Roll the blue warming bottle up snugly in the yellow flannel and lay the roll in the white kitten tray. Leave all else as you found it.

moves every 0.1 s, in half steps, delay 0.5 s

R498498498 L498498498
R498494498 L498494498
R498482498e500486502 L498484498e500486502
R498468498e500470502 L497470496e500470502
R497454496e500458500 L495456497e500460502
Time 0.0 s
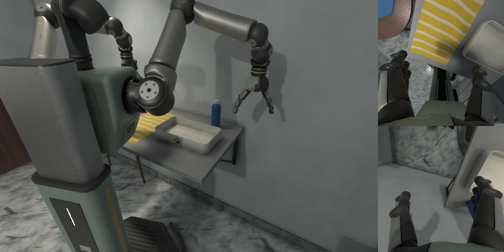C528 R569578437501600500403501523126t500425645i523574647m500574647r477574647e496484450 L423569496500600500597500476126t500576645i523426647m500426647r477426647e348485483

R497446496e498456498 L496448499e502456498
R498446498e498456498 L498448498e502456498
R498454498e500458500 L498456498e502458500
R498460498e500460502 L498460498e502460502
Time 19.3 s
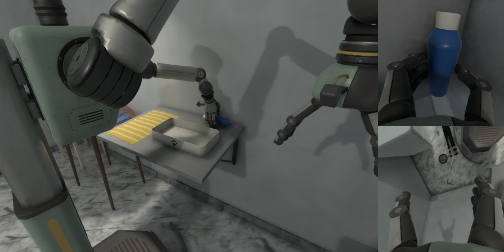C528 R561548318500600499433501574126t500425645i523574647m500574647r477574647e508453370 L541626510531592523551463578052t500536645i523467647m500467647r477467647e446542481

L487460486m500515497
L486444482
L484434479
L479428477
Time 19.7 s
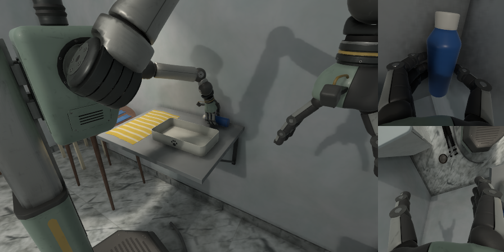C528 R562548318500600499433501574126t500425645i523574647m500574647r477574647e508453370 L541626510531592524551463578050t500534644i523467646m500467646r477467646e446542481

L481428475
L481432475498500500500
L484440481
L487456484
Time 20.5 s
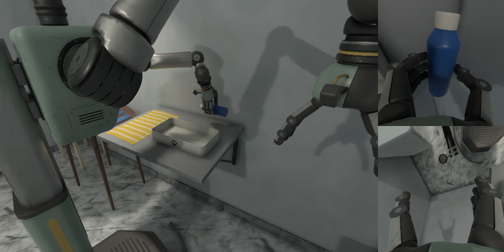C528 R561548318500600499433501574126t500425645i523574647m500574647r477574647e508453370 L535602502532592523551463578050t500534644i523467646m500467646r477467646e438534492

hold
hold
B500500501
B500500509
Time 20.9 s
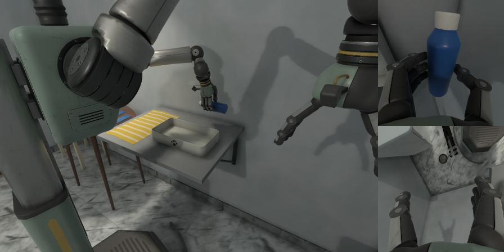C528 R562548318500600499433501574126t500425645i523574647m500574647r477574647e508453370 L534599502532592523551463578050t500534644i523467646m500467646r477467646e438533492

B500500524
B500500542
B500500555
L494498503 B500500563
B500500567
B500500563
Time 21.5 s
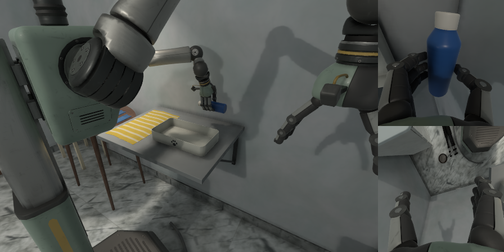C528 R563548322500600500430500572126t500425645i523574647m500574647r477574647e508453373 L530599505531592524548463579050t500534644i523467646m500467646r477467646e434533493

B500500556
B500500542
B500500527
hold
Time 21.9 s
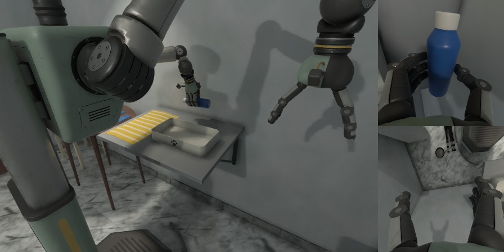C528 R570548352500600499419501558126t500425645i523574647m500574647r477574647e506453392 L504599526526592529533463587050t500534644i523467646m500467646r477467646e412533496

hold
hold
hold
hold
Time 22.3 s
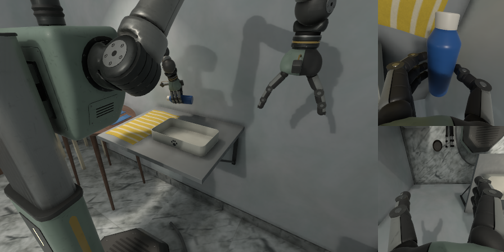C528 R571548373500600499412501547126t500425645i523574647m500574647r477574647e504453403 L484599537522592532522463590050t500534644i523467646m500467646r477467646e398533496

hold
L475496488496504501500e487496507
L454496474491508504500e464488515
L428498463485510507500e447474522
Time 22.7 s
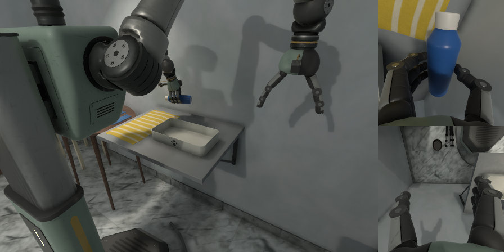C528 R571548374500600499412501547126t500425645i523574647m500574647r477574647e503453405 L483599537522592533521463590050t500534644i523467646m500467646r477467646e396533496

L409498452481514510500e433464525
L397500448478516510500e421458523
L394500445476516511500e420456517
Re504502501 L394500445476516511500e427454512
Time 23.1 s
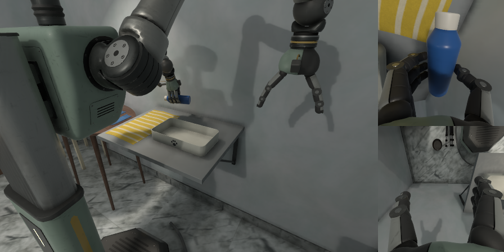C528 R571548374500600499412501547126t500425645i523574647m500574647r477574647e503453405 L479599535521593529524466591050t500534644i523467646m500467646r477467646e392532498

Re502502502 L398498446476518511500e432450507
L396498447476518511500e433448501
L398500446476516511500e440450497
L402510447478516510500e448452494
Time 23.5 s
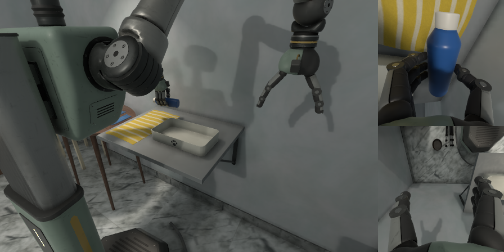C528 R571548374500600499412501547126t500425645i523574647m500574647r477574647e503454405 L461600526517597516535479591049t500534644i523467646m500467646r477467646e379526502

L416522455481514510500e466462494
L437546467485510507500e483496497
L466558482491506504500e498518502
L484568491
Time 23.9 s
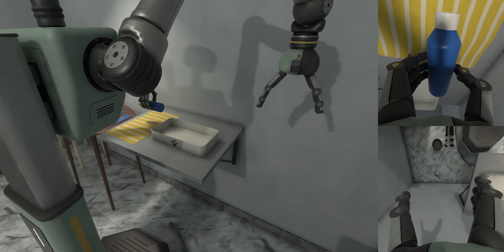C528 R571548374500600499412501547126t500425645i523574647m500574647r477574647e503454405 L436601513508600495548500588049t500534644i523467646m500467646r477467646e359514503

L495564497
L498556498
L498542498
L498528498
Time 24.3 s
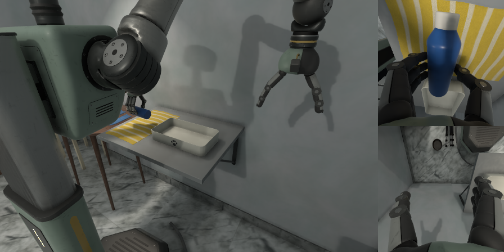C528 R571548374500600499412501547126t500425645i523574647m500574647r477574647e504453405 L423608507503599485555511583049t500534644i523467646m500467646r477467646e353509503

L498518498
L500508498
hold
hold
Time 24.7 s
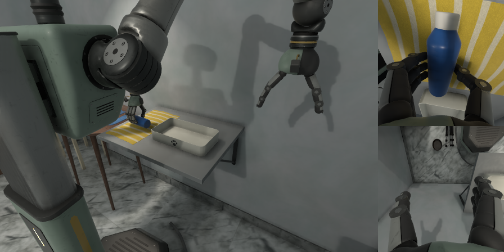C528 R571548374500600499412501547126t500425645i523574647m500574647r477574647e504453405 L422623506502599484555513583049t500534644i523467646m500467646r477467646e355518503

hold
L498504498t500487497i500507499m500507499r500507499
L498502498t500501500i500501500m500501500r500501500
Li500499500m500499500r500499500
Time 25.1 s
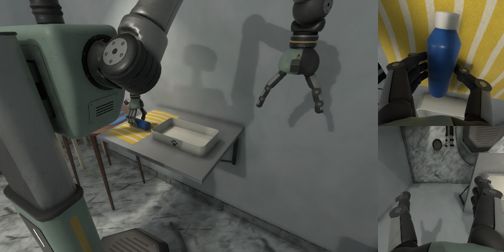C528 R571548374501600499412501547126t500425645i523574647m500574647r477574647e504453405 L422625506502599484555512583049t500534644i523467646m500467646r477467646e356519503

hold
Lt500500499i500499500m500499500r500499500
L498498498t500501500i500499500m500499500r500499500
L496478501t500505500i500495500m500495500r500495500
L495454505t500509500i500491500m500491500r500491500
L494436509
L492430512t500506500
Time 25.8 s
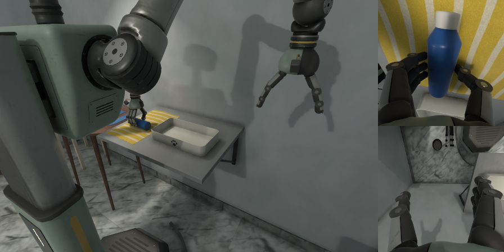C528 R571548374500600499412501547126t500425645i523574647m500574647r477574647e504453405 L422625506502599484555512583053t500536644i523466646m500465646r477465646e356520503

L492440510m500498500
L495458505e497472496
L496478503
L498490500
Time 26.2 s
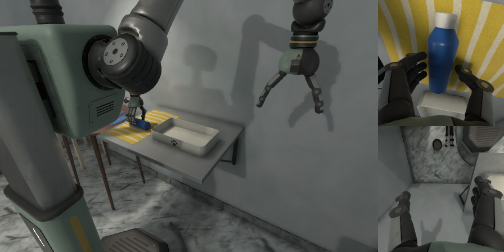C528 R571548374500600499412501547126t500425645i523574647m500574647r477574647e504453405 L422619507502599484555512583065t500542644i523460646m500459646r477459646e354515503

hold
hold
hold
hold
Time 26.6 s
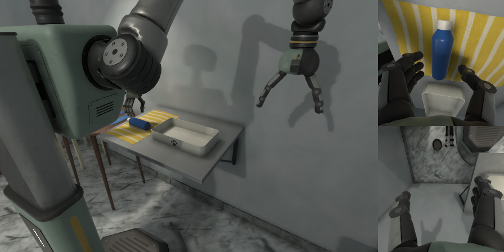C528 R571548374500600499412501547126t500425645i523574647m500574647r477574647e504454405 L421609509502599484555512583072t500545644i523457646m500456646r477456646e352510502

L500500498
L500502498
hold
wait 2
L487502476504502501500t500496500i500504500m500504500r500504500
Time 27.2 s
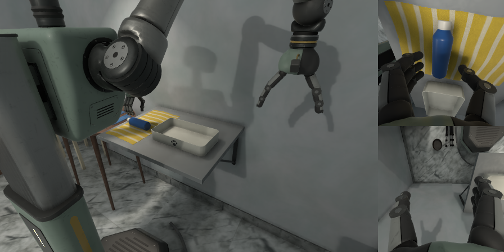C528 R571548374501600499412501547126t500425645i523574647m500574647r477574647e503454405 L421608509502599484555512583072t500546644i523456646m500456646r477456646e352509502

L476508452507502503500t500492500i500507500m500507500r500507500
L466516427509502502500t500489500i500510500m500510500r500510500
L457520413511504502500t500488500i500511500m500511500r500512500
L453522403511504502500t500488500i500512500m500512500r500512500
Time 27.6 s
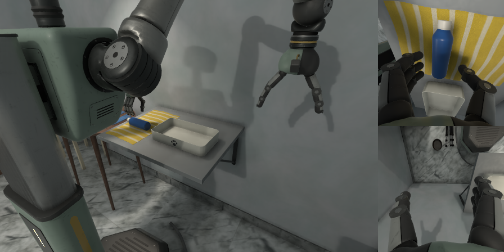C528 R571548374500600499412501547126t500425645i523574647m500574647r477574647e503454405 L421608509502599484555512583072t500546644i523456646m500456646r477456646e352510502

L455524405511504502500t500498500i500501500m500501500r500501500e483514497
L462534420509502502500t500490498i500505499m500505499r500504499e496518501
L470544441507502503500t500499500i500502500m500502500r500502500e511524504
L481552465t500496501i500504501m500504501r500504501
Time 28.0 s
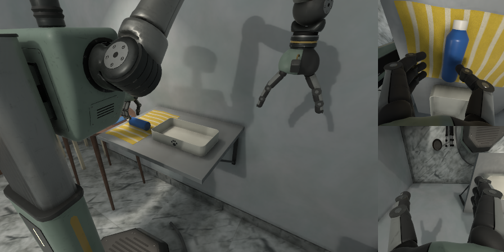C528 R571548374500600499412501547126t500425645i523574647m500574647r477574647e503454405 L414612496500600491557508582054t500536644i523466646m500465646r477465646e345512501

L493554487i500503501m500504501r500503501
L496544499500500500500t500494500i500503500m500503500r500502500
L498526500t500484496i500509498m500508498r500508498
L498518498t500498500i500502500m500502500r500502500
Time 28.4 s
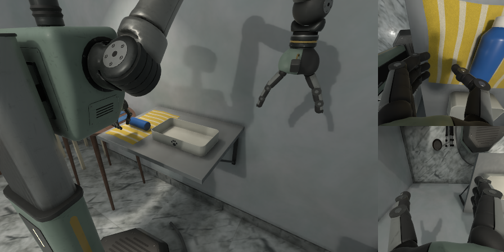C528 R571548374500600499412501547126t500425645i523574647m500574647r477574647e504453405 L406619479498600498558503581039t500528644i523472646m500471646r477471646e343516501

L498516498t500503500i500499500m500499500
L500508500t500507502r500498501
hold
Lt500507502
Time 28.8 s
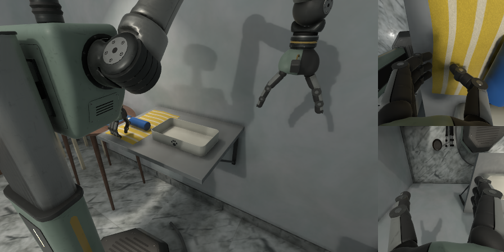C528 R571548374500600499412501547126t500425645i523574647m500574647r477574647e504453405 L405628478498600498558503581033t500526645i523475647m500475647r477474646e345521502

Lt500507502
Lt500503502i500501500m500501500r500502500
L498504500502500500500t500498501i500505500m500504500r500505500
hold
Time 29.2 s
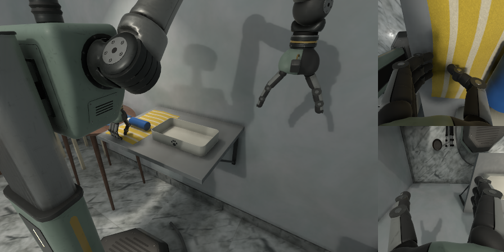C528 R571548374501600499412501547126t500425645i523574647m500574647r477574647e504453405 L405630478498600498558502581030t500522644i523475646m500475646r477476647e345523502

Lt500498501i500505500m500504500r500505500
Lt500497501i500505500m500504500r500505500
L498504498t500497501i500505500m500504500r500505500
Lt500496500i500505500m500504500r500505500
Lt500496500i500505500m500504500r500505500
Lt500496500i500505500m500504500r500505500
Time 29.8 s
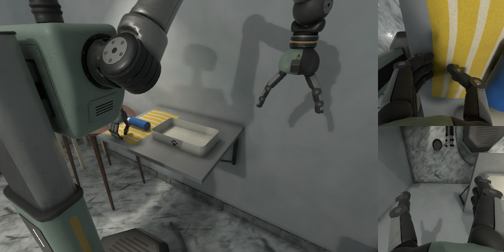C528 R571548374500600499412501547126t500425645i523574647m500574647r477574647e504453405 L405630478499600499558501581025t500521644i523479646m500478646r477479647e345523502

Lt500496500i500505500m500504500r500505500
Lt500496500i500505500m500504500r500505500
Lt500496500i500505500m500504500r500505500
Lt500496500i500505500m500505500r500505500
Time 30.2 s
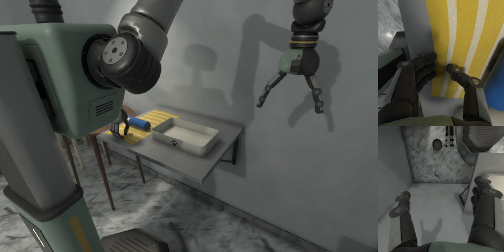C528 R571548374500600499412501547126t500425645i523574647m500574647r477574647e504453405 L405630478499600500558501581018t500519645i523485647m500483646r477484647e345523502

Lt500495500i500505500m500505500r500505500
Li500505500m500505500r500505500
Lt500495500i500505500m500505500r500505500
Lt500495500i500505500m500505500r500505500
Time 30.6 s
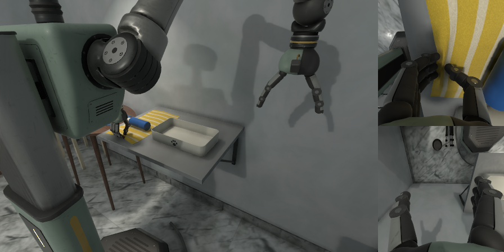C528 R571548374500600499412501547126t500425645i523574647m500574647r477574647e504453405 L405630478499600500558501581011t500516645i523490647m500487646r477489647e345523502

Lt500494500m500505500r500504500
L493504493m500505500
L490498488t500497499m500503500
L486492482t500493497i500503499m500504498r500503499
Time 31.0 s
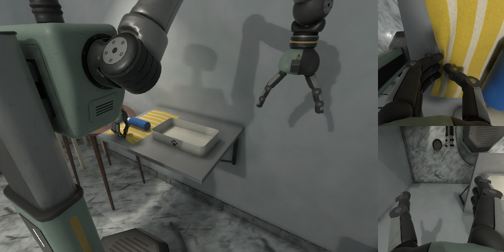C528 R571548374500600499412501547126t500425645i523574647m500574647r477574647e504453405 L405630478499600500558500581004t500514645i523496647m500493647r477495647e345523502

L484488479t500488495i500504498m500506497r500505498
L483488475t500486493i500505497m500508496r500506497
L481490473
L483494477
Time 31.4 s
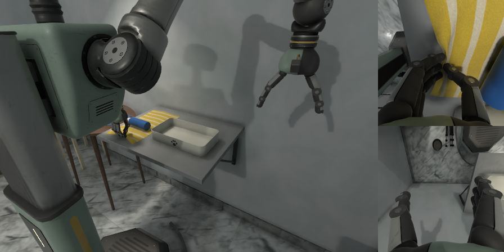C528 R571548374500600499412501547126t500425645i523574647m500574647r477574647e504453405 L405630478499600500558500581000t500513646i523500647m500496648r477499647e345522502

L489498486t500488495
hold
L500498498
hold
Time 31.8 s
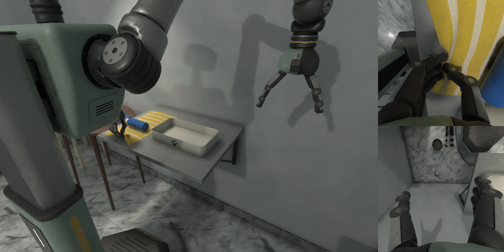C528 R571548374500600499412501547126t500425645i523574647m500574647r477574647e504453405 L402628474499600499558501581000t500511646i523503645m500495648r477503645e343522501

Re495510497 L500496500
L506484509
L514470520498498498500
L520454531
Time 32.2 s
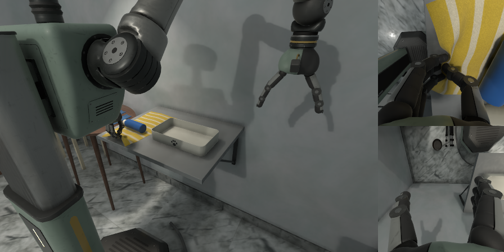C528 R571548374500600499412501547126t500425645i523574647m500574647r477574647e504453405 L400627471499600499558501581000t500510645i523505644m500494648r477505644e342522501

L523448534500500498500
L526442538502500498500
L528442541504500497500
L533452547506500497500e516460501
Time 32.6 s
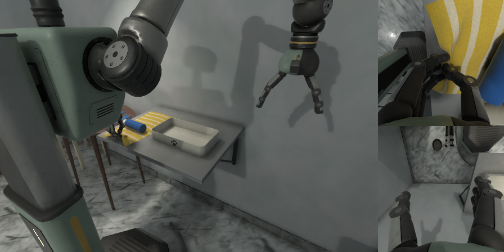C528 R571548374501600499412501547126t500425645i523574647m500574647r477574647e503454405 L401625473499600499558501581000t500510645i523505644m500494648r477505644e341521501

L536468552507500497500e525454501
L538484558509500494500e527468501
L537496556509500494500
L532508549509500494500
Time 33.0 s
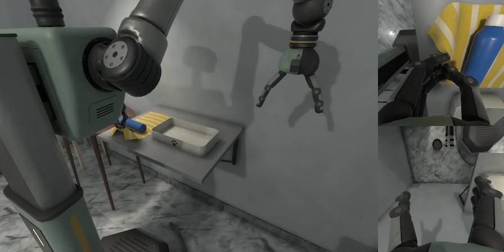C528 R571548374501600499412501547126t500425645i523574647m500574647r477574647e503454405 L407614481500600499558500582000t500510645i523505644m500494648r477505644e341513501

L526518540509500494500
L521522533509500494500
L517522523509500494500e507526505
L512520518507500495500
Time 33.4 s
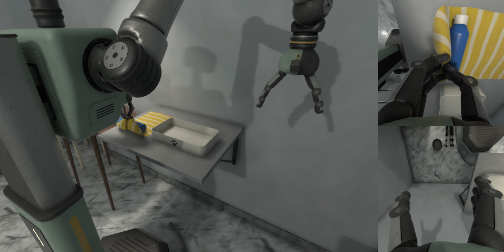C528 R571548374500600499412501547126t500425645i523574647m500574647r477574647e503454405 L414608491503600504558495581000t500510645i523505644m500494648r477505644e345507501

L509520517507500495500
L504512509
hold
hold
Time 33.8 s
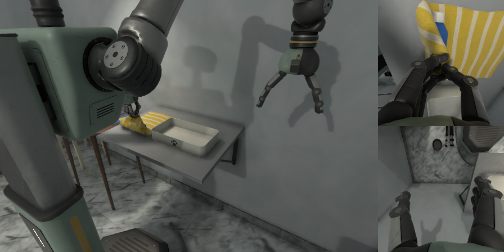C528 R571548374500600499412501547126t500425645i523574647m500574647r477574647e503454405 L421611500507599509557488581000t500510645i523505644m500494648r477505644e349509502

L500498498
hold
hold
hold
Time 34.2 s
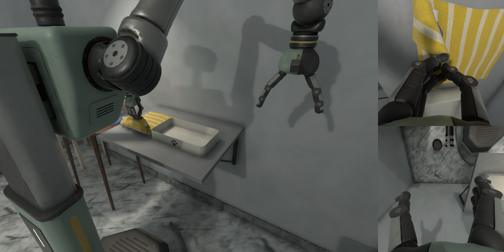C528 R571548374500600499412501547126t500425645i523574647m500574647r477574647e503454405 L423615504510599514557483580000t500510645i523505644m500494648r477505644e349513502

hold
hold
hold
hold
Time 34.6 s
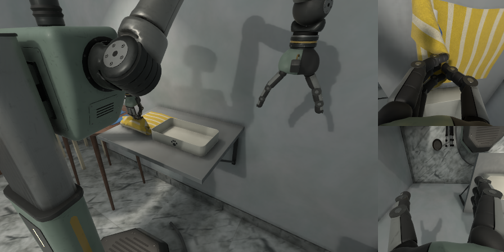C528 R571548374500600499412501547126t500425645i523574647m500574647r477574647e503454405 L423615504510598514557483580000t500510645i523505644m500494648r477505644e349513502

L501500504
L504498509502500498500t500493496i500496501m500506497r500496501
L508496521509500494500t500504499i500484503m500494499r500483503
L510496531517500491500t500515500i500478502m500485499r500478502
L513504536520500488500t500517501i500475502m500484499r500475502
L516512542520500486500m500486500
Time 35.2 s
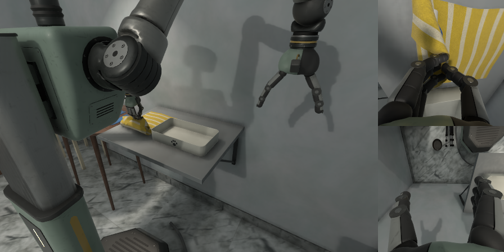C528 R571548374500600499412501547126t500425645i523574647m500574647r477574647e503454405 L423615504510598514557483580000t500510645i523505644m500494648r477505644e349513502

L518518543520500486500t500508500i500489500r500489500
L520510541520500486500
L515480524520500486500i500498500
L505448503521500484500e470484493
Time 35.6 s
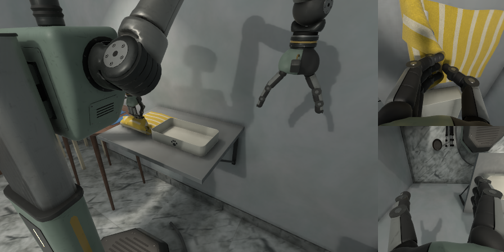C528 R571548374500600499412501547126t500425645i523574647m500574647r477574647e503454405 L426615510515596522556474579013t500516645i523489646m500485647r477489646e347514502

L483446465521500484500
L465460433522500486500
L456480421520500488500
L459496424516500489500
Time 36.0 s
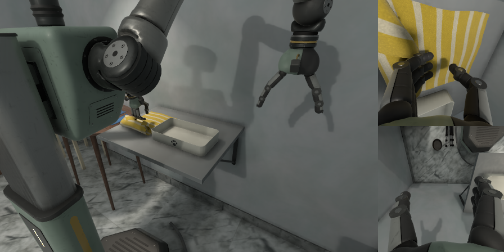C528 R571548374500600499412501547126t500425645i523574647m500574647r477574647e503454405 L430617519524590535552457574034t500527645i523475646m500475647r477475646e345518502

L470500441511500492500
L478500457507500495500
L488500478e491504496
hold
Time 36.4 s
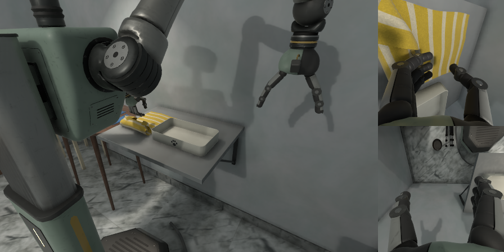C528 R571548374500600499412501547126t500425645i523574647m500574647r477574647e503454405 L427608513533582547547443567034t500527645i523475647m500475647r477475646e337516500

hold
hold
L502514500t500498500i500502500m500502500r500501500
L504532501502500500500t500495500i500505500m500506500r500505500
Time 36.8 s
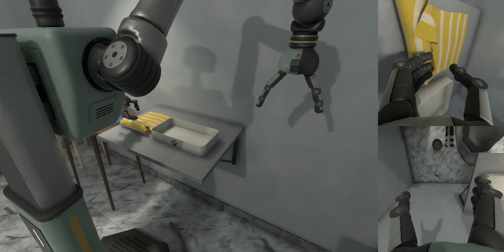C528 R571548374500600499412501547126t500425645i523574647m500574647r477574647e503454405 L420607500538575554543433561035t500527645i523475647m500475647r477475646e330520497

L503540504t500491500i500505500r500508500
L506538509502502498500t500495500i500505500m500506500r500504500
L515522524502502498500t500495500i500505500m500506500r500505500
L526512538504500497500t500499500i500498501m500498501r500497501
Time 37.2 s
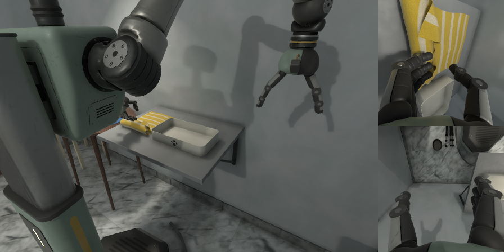C528 R571548374500600499412501547126t500425645i523574647m500574647r477574647e503454405 L420607499538575554543433561035t500527645i523475647m500475647r477475646e330520497

L534504549507500495500t500495499i500497501m500497501r500497502
L533502547509502492500t500492497i500499501m500499500r500499501e511500506
L522502532513502491500t500489496i500501500m500501500r500500501e502508502
L514502518518502488500t500491497r500500501e493524495
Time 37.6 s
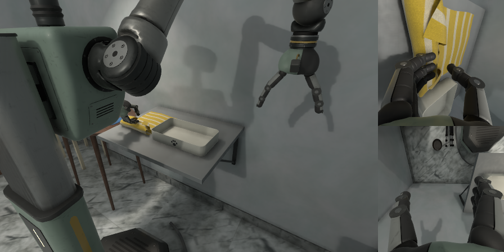C528 R571548374500600499412501547126t500425645i523574647m500574647r477574647e503454405 L421614501539574555543432560019t500521645i523484645m500484646r477484645e329525496

L508500511520500486500m500500501e499530496
L507498513520500486500t500506503i500493503m500492503r500492503e515532503
L513500524518500488500i500491504m500491504r500490504e525530505
L521502537517500491500i500491504m500491503r500490503e521536502
